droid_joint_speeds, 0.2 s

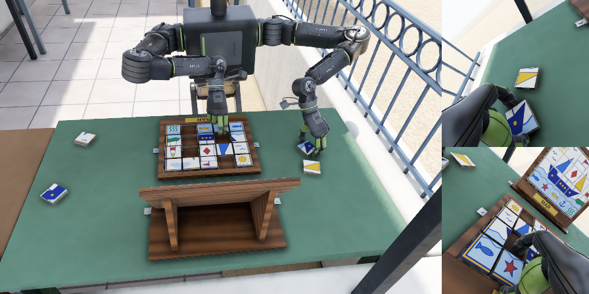R joints 102 17 -106 137 58 -94 121, 332 -71 24, 0 0 -100, 100 0 0, 66, tips 15 6 125, 24 87 126, 7 88 125, -10 39 64, -21 38 58. L joints 100 62 -114 123 49 -74 97, 460 242 6, -1 -1 -100, -90 -44 1, 51, tips 15 -14 124, 23 -80 125, 6 -80 125, -10 -40 60, -21 -39 54. Torso joints 338. Base. Camera 1236 -197 793, -71 10 -70, 11 99 3

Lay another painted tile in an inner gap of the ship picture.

[0.02, 0.01, 0.02, 0.01, 0.03, 0.00, -0.01, 0.20, 0.000, -0.028, 0.000, 0.000, 0.030, 0.000, 0.000, 0.027, 0.000, 0.001, 0.001, 0.006, -0.002, 0.005, 0.005, 0.03, 0.01, 0.02, 0.01, 0.04, -0.03, -0.02, 0.63, 0.001, 0.010, 0.001, 0.000, 0.000, 0.000, 0.002, -0.005, 0.000, 0.001, -0.004, -0.007, -0.005, -0.005, -0.011, 0.000, 0.000, 0.000, 0.00]
